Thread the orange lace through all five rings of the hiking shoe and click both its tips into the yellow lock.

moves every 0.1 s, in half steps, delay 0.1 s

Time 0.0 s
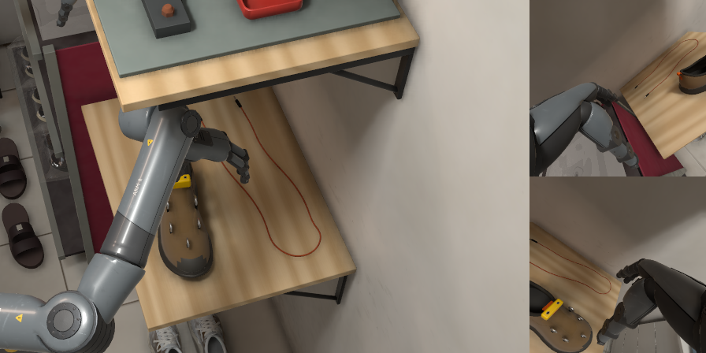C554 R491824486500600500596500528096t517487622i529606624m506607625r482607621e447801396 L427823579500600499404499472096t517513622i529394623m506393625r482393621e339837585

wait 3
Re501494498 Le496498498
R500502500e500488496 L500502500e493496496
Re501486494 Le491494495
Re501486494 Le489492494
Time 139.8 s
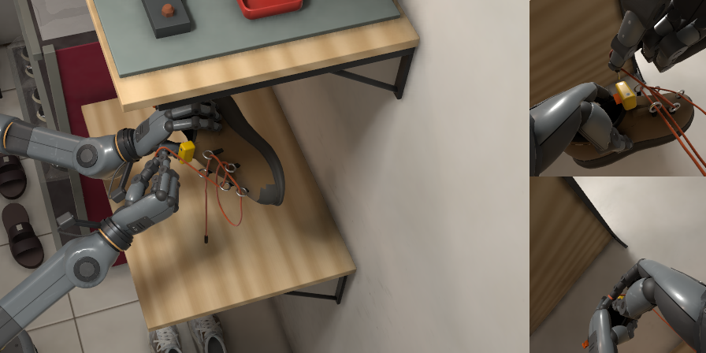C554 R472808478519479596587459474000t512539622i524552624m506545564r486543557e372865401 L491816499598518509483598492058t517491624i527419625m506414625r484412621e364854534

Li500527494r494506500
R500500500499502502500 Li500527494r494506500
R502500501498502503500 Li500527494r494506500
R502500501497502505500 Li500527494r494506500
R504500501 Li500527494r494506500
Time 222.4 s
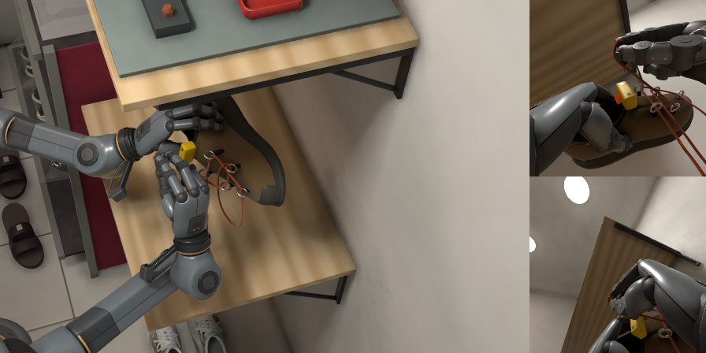C554 R472806476453463580537409480001t517537623i524554625m506554624r486542556e415850399 L491816499598519507482598491058t517491624i527419625m506415625r484412621e365852537

Li500527494r494506500
Li500527494r494506500
Li500527494r494506500
Li500527494r494506500
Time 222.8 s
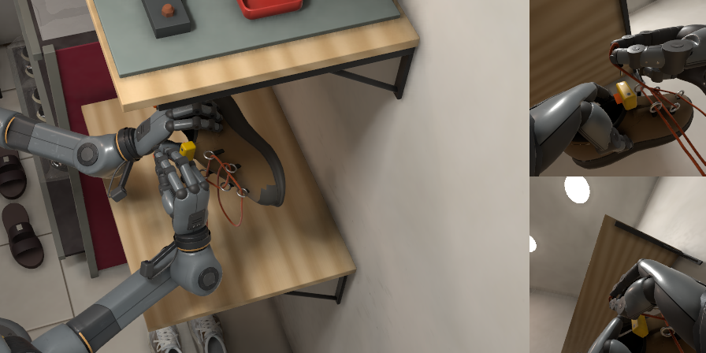C554 R472806477453463580537409480001t517537623i524554625m506554624r486542556e415850399 L491816499598519507482598491058t517491624i527419625m506415625r484412621e365852537

Li500527494r494506500
Li500527494r494506500
Li500527494r494506500
R499498502501500498500 Li500527494r494506500
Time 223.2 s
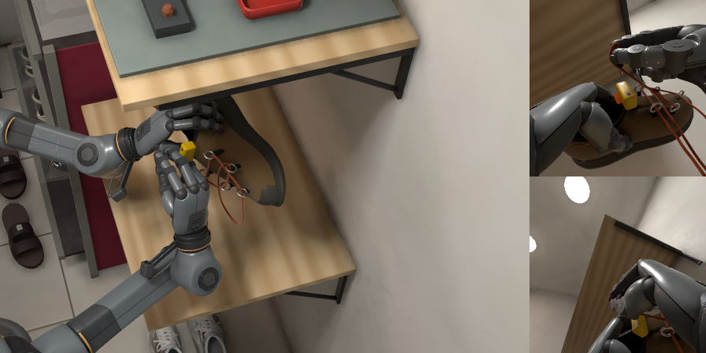C554 R472806477453463580537409480001t517537623i524554625m506554624r486542556e415850399 L491816499598519507482598491058t517491624i527419625m506415625r484412621e365852537

R501500503502502497500 Li500527494r494506500
R502502504503504495500 Li500527494r494506500
R504502505504504493500 Li500527494r494506500
R504502508504506491500 Li500527494r494506500
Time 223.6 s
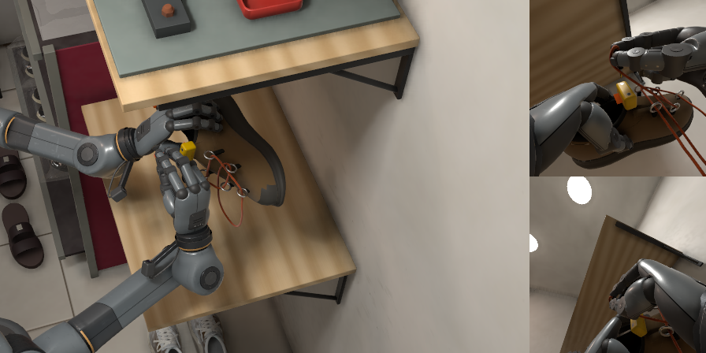C554 R473806477454463580534409477001t517537623i524554625m506554624r486542556e416849401 L491816499598519507482598491058t517491624i527419625m506415625r484412621e365852537

R504502508503504492500 Li500527494r494506500
R504502505502502497500 Li500527494r494506500
R505500503 Li500527494r494506500
R505500503 Li500527494r494506500
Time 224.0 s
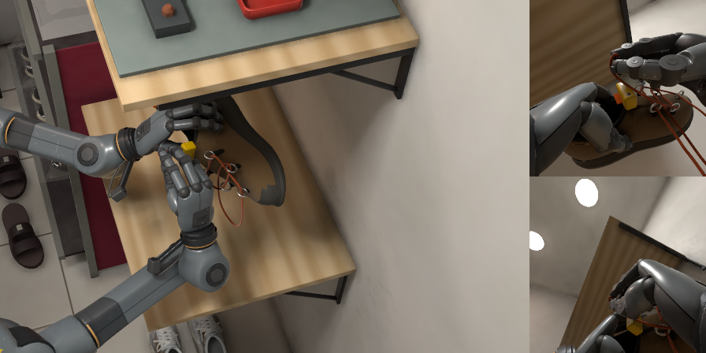C554 R474807479454463581530408475001t517537623i524554625m506554624r486542556e418848404 L491816499598519507482598491058t517491624i527419625m506415625r484412621e365852537

R503500502 Li500527494r494506500
R502500501 Li500527494r494506500
R501500503 Li500527494r494506500
Li500527494r494506500
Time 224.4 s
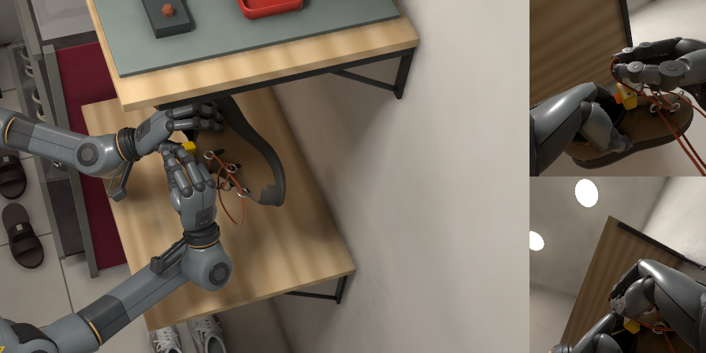C554 R475807479454463581530408475001t517537623i524554625m506554624r486542556e419848405 L491816499598519507482598491058t517491624i527419625m506415625r484412621e365852537

Li500527494r494506500
R498498499 Li500527494r494506500
Li500527494r494506500
Li500527494r494506500
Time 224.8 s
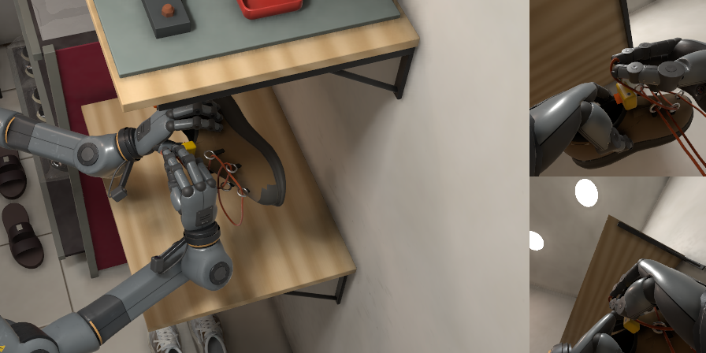C554 R475807480454463581530408475001t517537623i524554625m506554624r486542556e419848405 L491816499598519507482598491058t517491624i527419625m506415625r484412621e365852537

Li500527494r494506500
Li500527494r494506500
R502500501 Li500527494r494506500
R503500502 Li500527494r494506500
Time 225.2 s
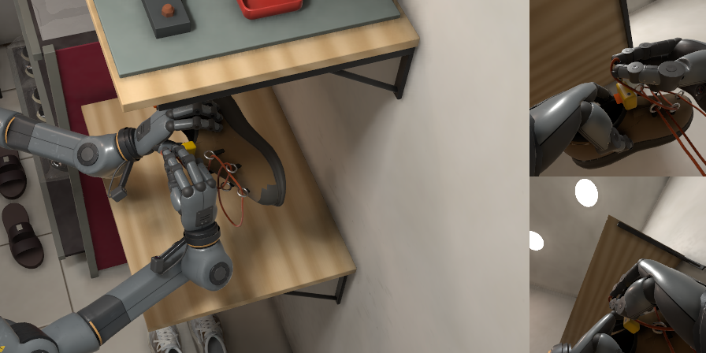C554 R475807479454463581530408475001t517537623i524554625m506554624r486542556e419848405 L491816499598519507482598491058t517491624i527419625m506415625r484412621e365852537

R507500504 Li500527494r494506500
R508500503 Li500527494r494506500
R508502503 Li500527494r494506500
R508502503 Li500527494r494506500
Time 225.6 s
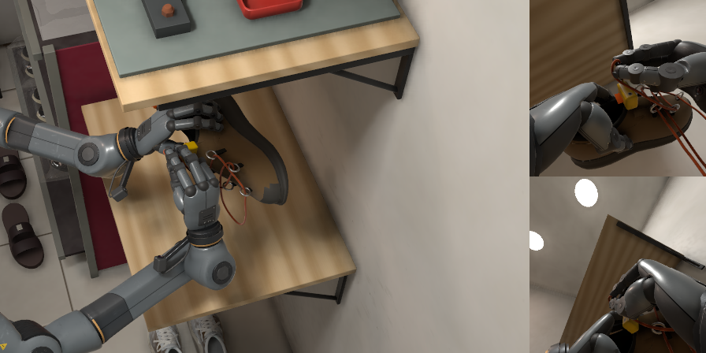C554 R477808480454463581530408475000t518537623i524554625m506553624r486542556e420847406 L492816500598519508481598491058t517491624i527419625m506415625r484412621e365852536

R507500504 Li500527494r494506500
Li500527494r494506500
Li500527494r494506500
Li500527494r494506500
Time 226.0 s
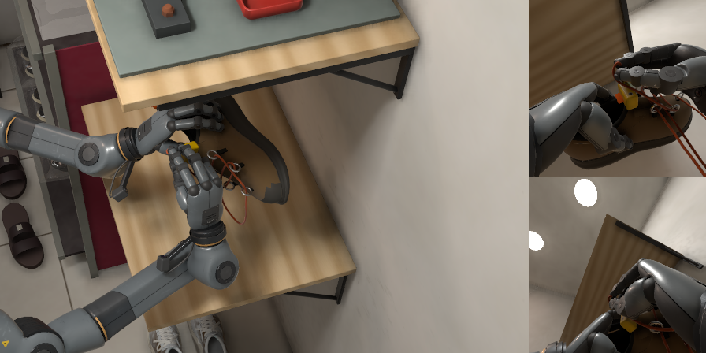C554 R478808480454463581530408475000t518537623i524554625m506553624r486542556e421846407 L492816500598519508481598491058t517491624i527419625m506415625r484412621e365852536

Li500527494r494506500
Li500527494r494506500
Li500527494r494506500
Li500527494r494506500
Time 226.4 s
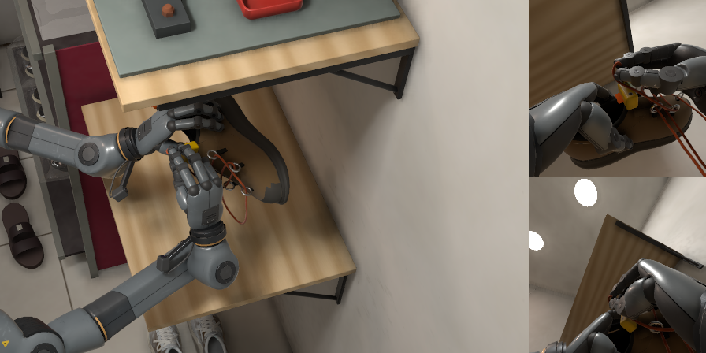C554 R478808480454463581530408475000t518537623i524554625m506553624r486542556e421846407 L492816500598519508481598491058t517491624i527419625m506415625r484412621e365852536

Li500527494r494506500
Li500527494r494506500
Li500527494r494506500
R502500501 Li500527494r494506500
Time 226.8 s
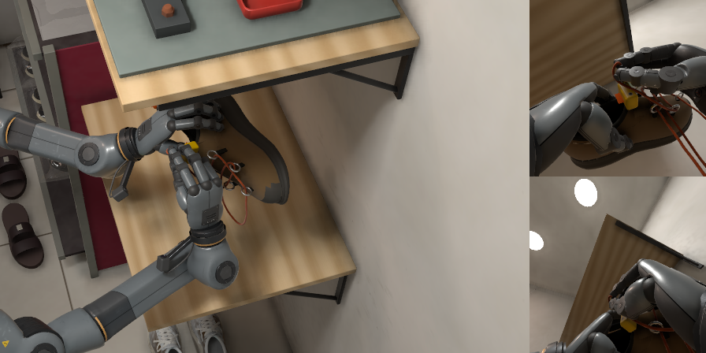C554 R478808480454463581530408475000t518537623i524554625m506553624r486542556e421846407 L492816500598519508481598491058t517491624i527419625m506415625r484412621e365852536

R506502502 Li500527494r494506500
R508502503 Li500527494r494506500
R509502504 Li500527494r494506500
R509502504 Li500527494r494506500
